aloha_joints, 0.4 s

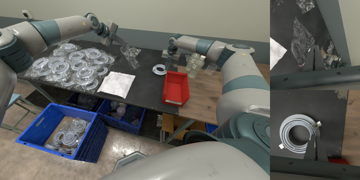R joints 83 58 -90 73 -97 80 60, 676 -553 965, 6 -7 -100, -70 -71 0, 4. L joints 100 3 -101 58 -55 37 63, 798 -219 1196, 28 -74 -62, 21 -58 79, 2. Torso joints 787. Camera 129 -32 1507, 60 -23 -77, -37 -93 0
[1.750, 0.044, -1.769, 1.006, -0.964, 0.646, 1.107, 0.01, 1.449, 1.014, -1.579, 1.270, -1.686, 1.397, 1.046, 0.03, 0.787]

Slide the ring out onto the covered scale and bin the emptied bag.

[1.826, 0.168, -1.792, 1.073, -0.967, 0.660, 1.187, 0.00, 1.485, 0.918, -1.558, 1.273, -1.659, 1.464, 1.056, 0.03, 0.787]
